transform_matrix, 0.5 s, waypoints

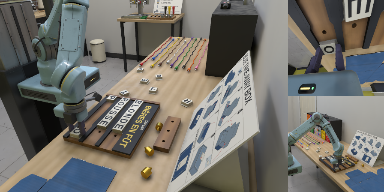R 452 -316 38, 0 -1 -100, 100 0 0, 35. Base. Camera 868 -736 473, -34 80 -49, 93 38 -4
matrix: -0.005 1.000 0.001 0.452 1.000 0.005 -0.008 -0.316 -0.008 0.001 -1.000 0.038; gripper: 0.035
base: 0.000 0.000 0.000

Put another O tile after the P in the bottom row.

matrix: -0.004 1.000 0.000 0.452 1.000 0.004 -0.006 -0.165 -0.006 0.000 -1.000 0.036; gripper: 0.000
